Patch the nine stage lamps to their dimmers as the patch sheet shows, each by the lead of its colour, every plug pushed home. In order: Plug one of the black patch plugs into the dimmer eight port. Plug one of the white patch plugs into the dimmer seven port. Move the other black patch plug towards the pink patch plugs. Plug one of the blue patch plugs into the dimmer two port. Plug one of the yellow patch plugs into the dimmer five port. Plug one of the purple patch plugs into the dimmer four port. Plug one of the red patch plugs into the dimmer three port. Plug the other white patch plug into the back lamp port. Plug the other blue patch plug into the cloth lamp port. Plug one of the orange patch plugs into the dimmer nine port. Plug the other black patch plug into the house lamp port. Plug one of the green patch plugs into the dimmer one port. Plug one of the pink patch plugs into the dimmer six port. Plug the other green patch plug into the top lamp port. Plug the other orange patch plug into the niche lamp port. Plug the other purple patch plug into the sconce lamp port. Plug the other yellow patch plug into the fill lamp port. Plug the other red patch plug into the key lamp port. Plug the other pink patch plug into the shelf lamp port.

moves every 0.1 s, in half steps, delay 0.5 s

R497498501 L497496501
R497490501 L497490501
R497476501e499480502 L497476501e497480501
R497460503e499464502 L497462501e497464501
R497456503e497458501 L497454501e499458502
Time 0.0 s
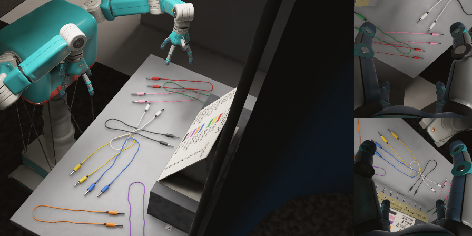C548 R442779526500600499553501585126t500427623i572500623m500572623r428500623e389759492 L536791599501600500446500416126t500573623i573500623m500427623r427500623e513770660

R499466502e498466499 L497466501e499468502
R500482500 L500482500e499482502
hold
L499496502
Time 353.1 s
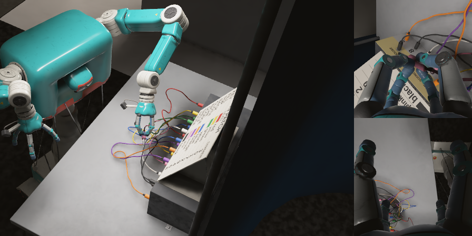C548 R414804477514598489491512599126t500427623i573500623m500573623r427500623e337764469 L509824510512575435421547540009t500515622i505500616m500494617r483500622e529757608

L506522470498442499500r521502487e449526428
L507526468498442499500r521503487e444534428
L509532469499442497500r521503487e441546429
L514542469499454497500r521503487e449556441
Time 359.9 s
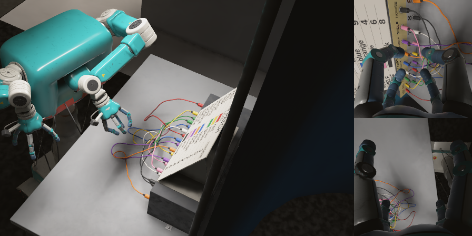C548 R414805477514598489491512599126t500427623i573500623m500573623r427500623e337764469 L487811506561574472423547457040t500527623i526500623m500473623r474500623e497752577

L497496501
hold
hold
hold
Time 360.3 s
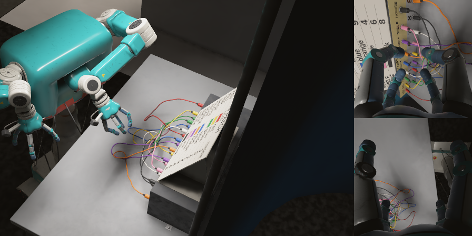C548 R414805477514598489491512599126t500427623i573500623m500573623r427500623e337764469 L487811506561574472423547457040t500527623i526500623m500473623r474500623e497752576

hold
hold
hold
hold
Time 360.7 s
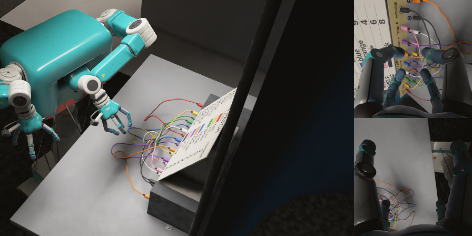C548 R414805477514598489491512599126t500427623i573500623m500573623r427500623e337764469 L487811506561574472423547457040t500527623i526500623m500473623r474500623e497752576

done
